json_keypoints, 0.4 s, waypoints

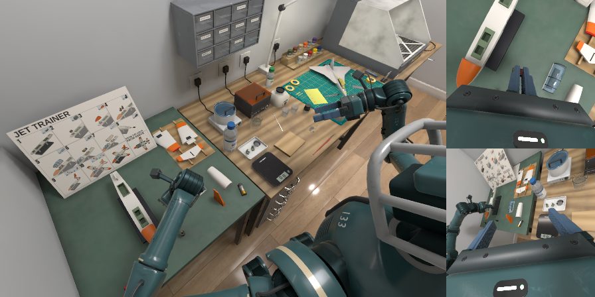R 429 -145 1109, 48 70 -53, 56 -71 -43, 110. L 454 395 908, 40 30 -87, 53 -85 -5, 6. Base. Camera 91 378 1582, 55 -28 -78, -42 -91 2
{"right": {"points": [371.2, -228.6, 1172.1, 393.2, -98.7, 1136.5, 465.6, -191.3, 1080.9]}, "left": {"points": [406.0, 358.8, 1012.3, 460.5, 384.3, 907.7, 446.9, 406.2, 909.1]}, "base": [0.0, 0.0, 0.000]}

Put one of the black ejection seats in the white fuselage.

{"right": {"points": [371.3, -228.6, 1172.1, 393.3, -98.7, 1136.4, 465.7, -191.3, 1080.8]}, "left": {"points": [435.0, 386.2, 1020.9, 468.3, 433.7, 915.4, 451.4, 444.4, 916.8]}}
